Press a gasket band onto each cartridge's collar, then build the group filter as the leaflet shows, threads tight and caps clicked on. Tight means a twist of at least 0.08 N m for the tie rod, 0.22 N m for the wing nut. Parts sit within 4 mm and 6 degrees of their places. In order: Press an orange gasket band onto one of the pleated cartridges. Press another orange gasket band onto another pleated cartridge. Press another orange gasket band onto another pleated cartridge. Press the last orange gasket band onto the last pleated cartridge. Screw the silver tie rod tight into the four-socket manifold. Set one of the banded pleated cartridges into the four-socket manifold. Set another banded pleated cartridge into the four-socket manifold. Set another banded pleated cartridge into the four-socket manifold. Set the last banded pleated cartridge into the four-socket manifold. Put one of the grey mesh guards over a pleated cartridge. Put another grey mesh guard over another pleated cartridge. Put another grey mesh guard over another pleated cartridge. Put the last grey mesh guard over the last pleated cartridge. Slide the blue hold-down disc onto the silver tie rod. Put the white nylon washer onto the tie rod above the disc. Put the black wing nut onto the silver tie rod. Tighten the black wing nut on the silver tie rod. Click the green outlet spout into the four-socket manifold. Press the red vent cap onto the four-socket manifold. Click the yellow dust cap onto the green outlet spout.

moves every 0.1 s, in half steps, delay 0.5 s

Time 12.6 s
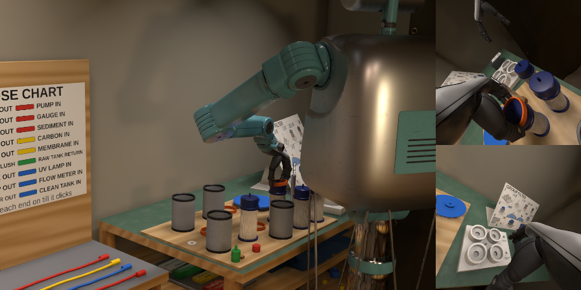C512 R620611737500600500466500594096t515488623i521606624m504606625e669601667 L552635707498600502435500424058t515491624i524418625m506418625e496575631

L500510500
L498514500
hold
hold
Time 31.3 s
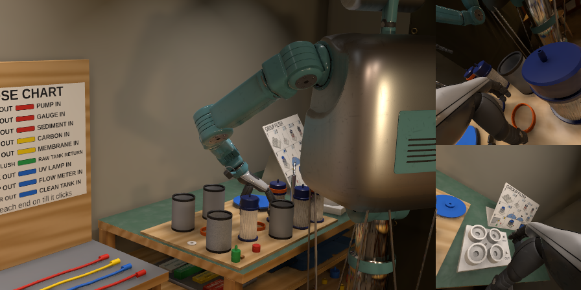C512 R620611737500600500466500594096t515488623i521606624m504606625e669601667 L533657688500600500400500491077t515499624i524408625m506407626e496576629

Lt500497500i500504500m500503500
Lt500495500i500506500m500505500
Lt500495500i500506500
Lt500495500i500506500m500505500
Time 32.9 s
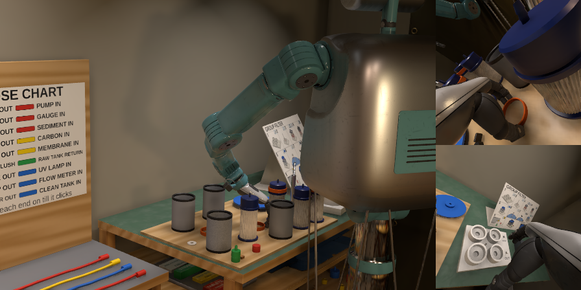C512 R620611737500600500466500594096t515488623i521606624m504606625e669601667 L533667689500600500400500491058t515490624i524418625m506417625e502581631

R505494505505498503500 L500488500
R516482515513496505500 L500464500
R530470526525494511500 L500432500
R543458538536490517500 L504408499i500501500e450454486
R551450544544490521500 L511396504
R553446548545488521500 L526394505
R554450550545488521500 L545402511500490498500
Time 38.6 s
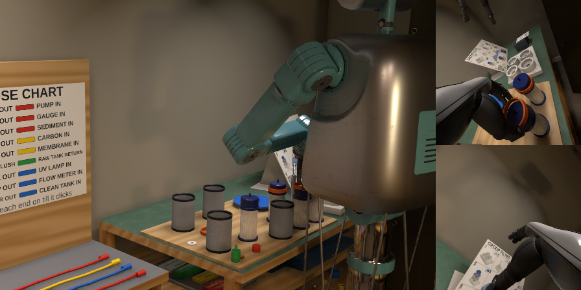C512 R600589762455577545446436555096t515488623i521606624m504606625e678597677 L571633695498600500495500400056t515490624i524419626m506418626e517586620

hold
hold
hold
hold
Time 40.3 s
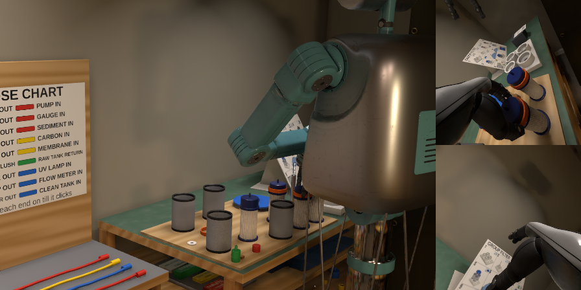C512 R600589762455577545446436555096t515488623i521606624m504606625e678597677 L571640695490599502495502400055t515489624i525419625m506420625e520588620

L500530498t504457488
L500532498
L499534496
Lt506458489i498521496m500518495
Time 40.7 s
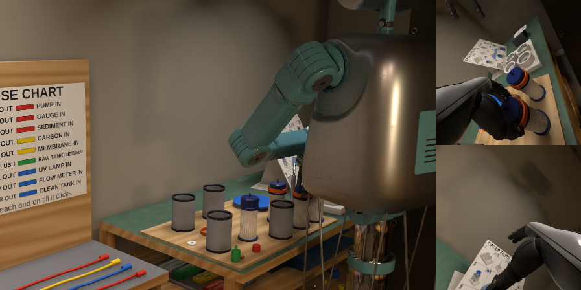C512 R600589761455577546446436555096t515488623i521606624m504606625e678596677 L571640695490599503495503400054t514489624i524419625m506420625e520588620

hold
Lt507458490i498520497
Lm500517496
hold
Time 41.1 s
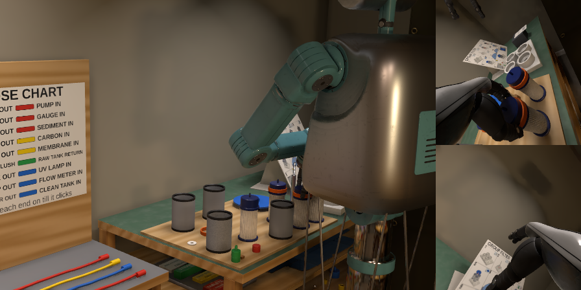C512 R600589761455577546446436555096t515488623i521606624m504606625e678596677 L571641696490599504495504400054t512490624i524421625m506421624e521588620

L499522494
L499506494
L499500494t503478498i499510499m500509499
L499500496t499500500i500501500m500501500
Lt498501500i499500500m500500499
Lt498501500i500499500m500499500
Lt499501500i500498500m500498500
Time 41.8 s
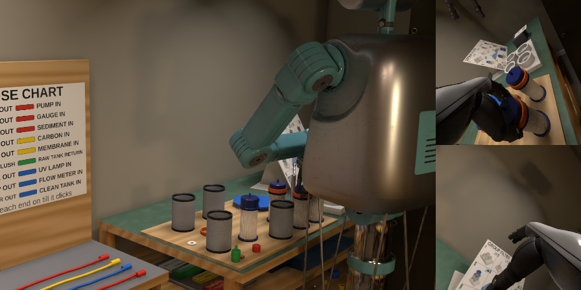C512 R600589761455577546446436555096t515488623i521606624m504606625e678597677 L571641696490599504495504400054t511490624i525421625m506421624e521588620

L498500500t500502499i500498500m500498500
Lt502506499i500492499m500491500
Lt503506500i499491500m500489501
Lt503503501m500493501
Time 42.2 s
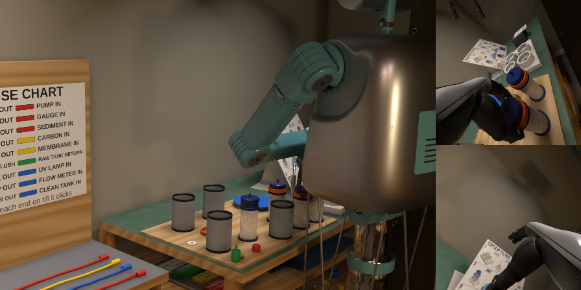C512 R601589762455577545446436555096t515488623i521606624m504606625e678597677 L571641695490599503495502400058t512493624i525420625m506420624e520588620

hold
L500486500
L500462500t501499500
L489448496
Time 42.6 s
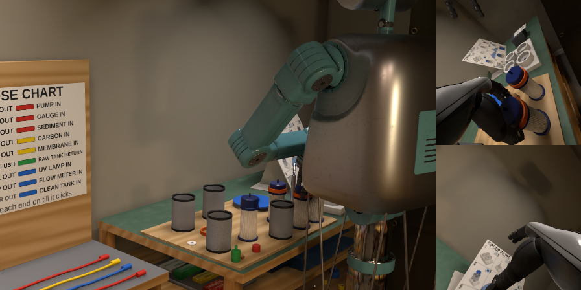C512 R600589762455577545446436555096t515488623i521606624m504606625e678597677 L571641695490599502495502400062t511494624i525418625m506417624e520588620

L472448492500498498500e465480498
L443464484t500501500i500498500m500498500e447478481
L413484476499496496500e433480457
L395496470499496496500i500499500e427480438
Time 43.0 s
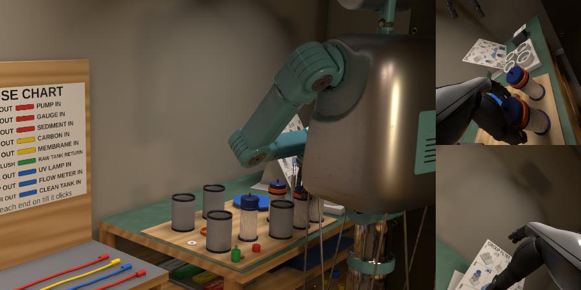C512 R600589762455577545446436555096t515488623i521606624m504606625e678597677 L571640695490599502495502400075t514498624i524409625m506409625e520588620

L388500467499494496500t500501500e430474431
L390500467
L390500467499496496500
L388502467497496497500
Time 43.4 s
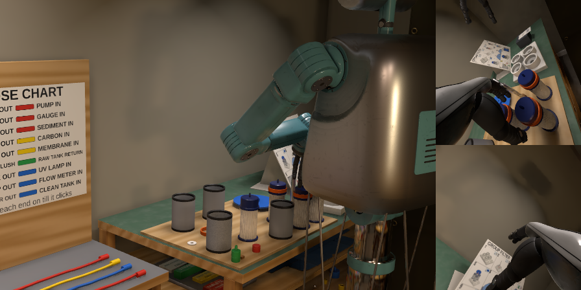C512 R601589762455577545446436555096t515488623i521606624m504606625e678597677 L565630693490600502496502400074t515498624i524409625m506409625e513584619

L388502467497494497500
L389504469499494496500
L391512469
L397530469500496498500e475468452
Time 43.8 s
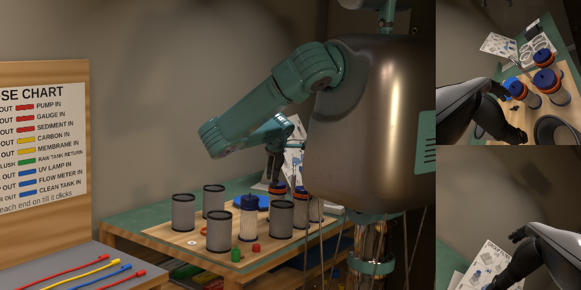C512 R600589762455577545446436555096t515488623i521606624m504606625e678596677 L543629687493600502500502400077t515499624i524407625m506407625e499579605

L406552472499496496500
L423576478499494496500
L445594483499494496500
L469596488
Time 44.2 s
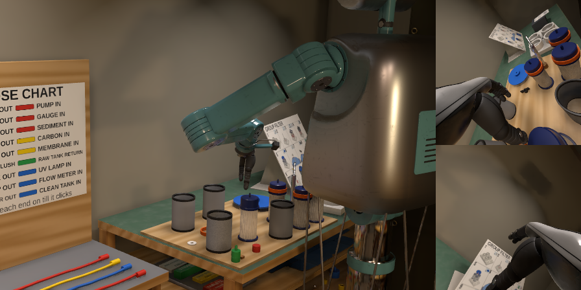C512 R600589762455577545446436555096t515488623i521606624m504606625e678596677 L522629681495600501503501400077t515499624i524407625m506407625e489572591

L485580495500498498500
L496554499
L500524500
hold
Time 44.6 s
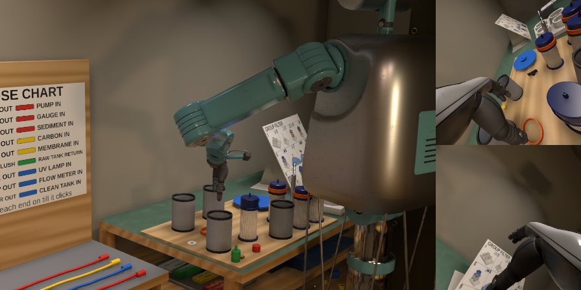C512 R600589762455577545446436555096t515488623i521606624m504606625e678597677 L500640674498600500506500400077t515499624i524407625m506407625e486568583

hold
hold
hold
L500522502
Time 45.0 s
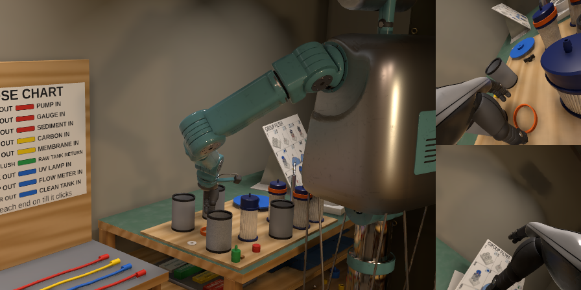C512 R600589762455577545446436555096t515488623i521606624m504606625e678597677 L496656673500600499508499400077t515499624i524407625m506407625e489574585

L503542503
L502550502
L500544500
L500528500
hold
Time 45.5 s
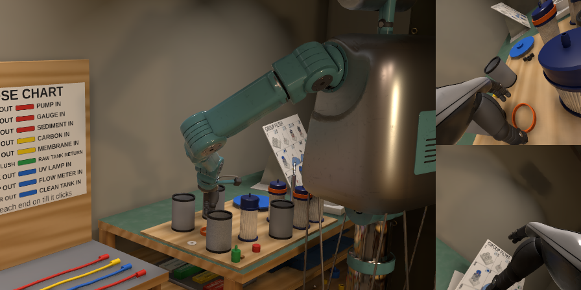C512 R600589762455577545446436555096t515488623i521606624m504606625e678597677 L496657673500600500508500400077t515499624i524407625m506407625e490574585

hold
Lt500497500i500503500m500503500
Lt500495500i500505500m500505500
Li500505500
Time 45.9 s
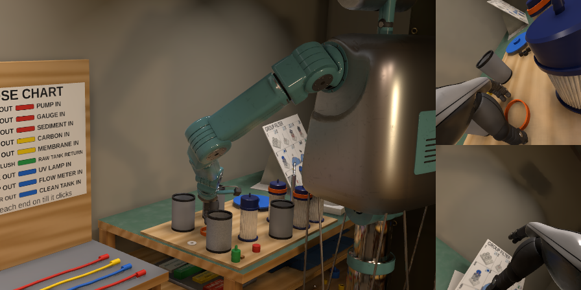C512 R600589762455577545446436555096t515488623i521606624m504606625e678597677 L496666673500600499508499400077t515499624i524407625m506407625e493578589

Lt500495500i500505500m500505500
Lt500495500i500505500m500505500
Lt500499500i500501500m500501500
Lt500496500i500502500m500502500
Lt500498500m500502500
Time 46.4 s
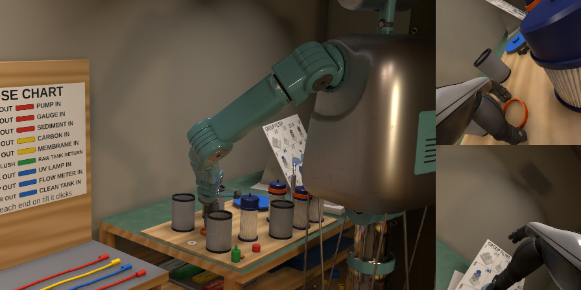C512 R600589762455577545446436555096t515488623i521606624m504606625e678597677 L496667673500600500508500400072t515497624i524410625m506410625e494579589

Lt500497500i500502500m500502500
Lt500497500i500502500m500502500
Lt500496500i500503500m500502500
hold
Li500503500m500502500
hold
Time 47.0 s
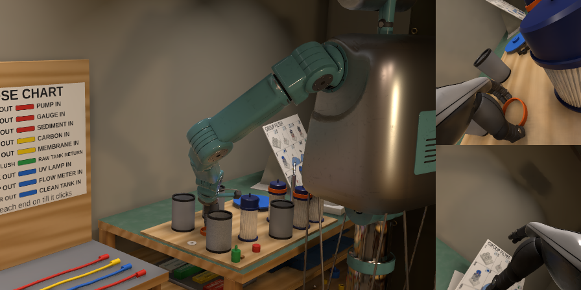C512 R600589762455577545446436555096t515488623i521606624m504606625e678597677 L496667673500600500508500400060t515491624i524416625m506416625e494579589

hold
hold
L500478500m501501500
L500452500
L500424500500502500500e471462478
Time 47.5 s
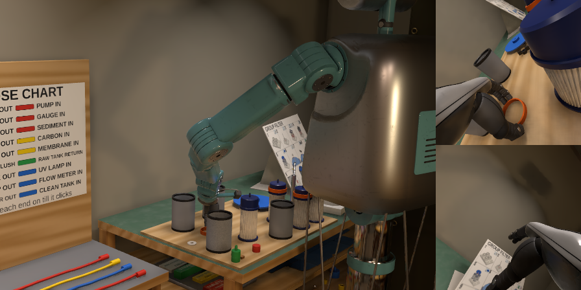C512 R600589762455577545446436555096t515488623i521606624m504606625e678597677 L496667673500600500508500400054t515488624i524419625m506418625e494579589

L502408500500504500500i500501500m500501500e466452477
L505400497500506500500e466448477
L511398495500506498500
L521398493500506498500i500501500
L531402491500506500500
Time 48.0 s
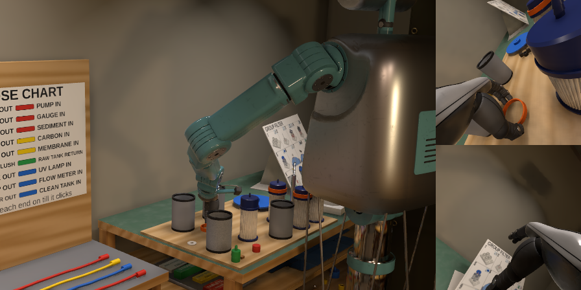C512 R600589762455577545446436555096t515488623i521606624m504606625e678597677 L496664673500600500508500400053t515487624i524419625m506419625e492577587

L546416488500506500500
L562434482500506500500
L579462477498506498500
L590490472498506498500
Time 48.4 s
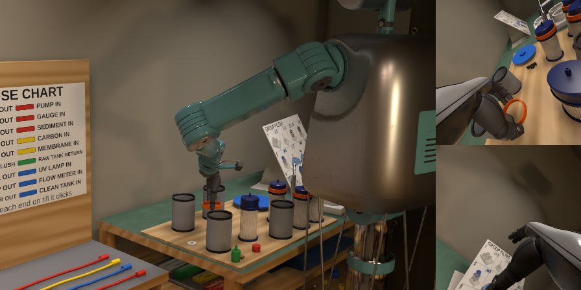C512 R600589762455577545446436555096t515488623i521606624m504606625e678596677 L497642673500600500505500400052t515487624i524420625m507420625e485567582

L585516475
L567534479500504500500
L540546487500504500500e513526503
L517548494500504500500e509518502
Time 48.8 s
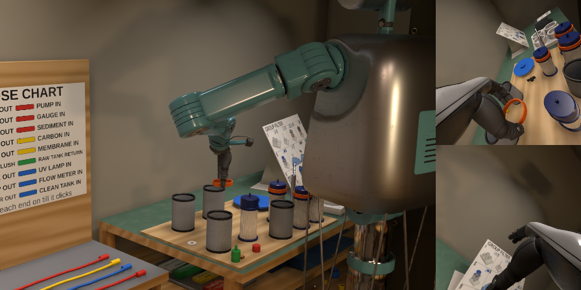C512 R600589762455577545446436555096t515488623i521606624m504606625e678597677 L506624670499600501500501400052t515487624i524420625m507420625e483561578

L504532499t500502500i500497500m500497500
hold
hold
hold
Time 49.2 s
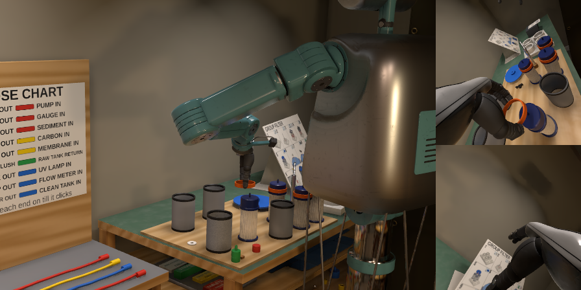C512 R601589762455577545446436555096t515488623i521606624m504606625e678597677 L523626665500600500497500400052t515487624i524420625m507420625e485567578

hold
hold
Lt500497500i500504500m500504500
hold
